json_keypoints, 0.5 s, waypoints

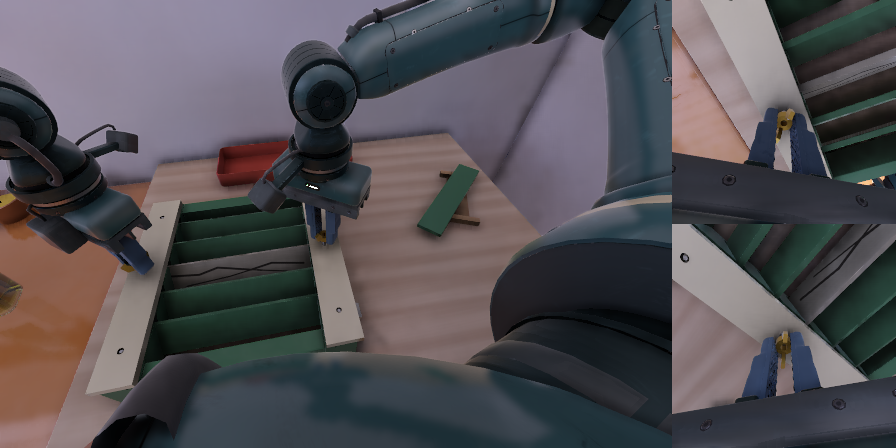R 345 -145 87, 1 0 -100, 78 62 1, 15. L 418 105 86, 0 0 -100, -78 -63 0, 15. Base. Head -28 48. Camera 100 -37 398, 60 -31 -74, -46 -89 0
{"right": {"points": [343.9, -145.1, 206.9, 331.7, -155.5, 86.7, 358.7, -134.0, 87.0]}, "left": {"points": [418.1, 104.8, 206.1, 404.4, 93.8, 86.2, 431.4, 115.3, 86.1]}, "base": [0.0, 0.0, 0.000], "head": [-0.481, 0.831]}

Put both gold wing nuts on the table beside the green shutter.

{"right": {"points": [356.5, -187.5, 213.4, 347.4, -187.8, 93.3, 367.3, -186.4, 93.5]}, "left": {"points": [431.5, 147.1, 207.3, 421.9, 142.6, 87.4, 440.6, 150.9, 87.3]}, "base": [-0.1, 0.2, 0.000], "head": [-0.479, 0.829]}
